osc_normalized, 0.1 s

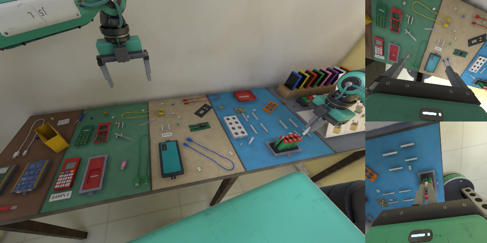R 305 -642 134, 1 0 -100, -99 14 -1, 9. L 578 -4 320, 0 0 -100, 0 -100 0, 110. Base. Camera 129 -29 560, 65 -23 -73, -33 -94 0

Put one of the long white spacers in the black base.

[0.003, 0.002, -0.058, 0.000, 0.000, 0.000, 1.00, 0.000, 0.000, 0.000, 0.000, 0.000, 0.000, -1.00, 0.000, 0.000, 0.000]
